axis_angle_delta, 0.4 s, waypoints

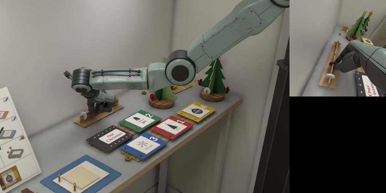R 535 -428 42, 9 -33 -94, -94 -33 2, 0, tips 19 46 150, 22 66 151, 8 52 89, -13 48 79. Camera 979 1017 862, -37 -82 -44, -92 39 5

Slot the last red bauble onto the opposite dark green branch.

position: 0.0 0.0 0.7; thumb: 0.1 0.9 -0.3; index: 0.1 -0.9 -0.3; middle: 0.0 0.0 -0.5; ring: 0.0 0.0 -0.5
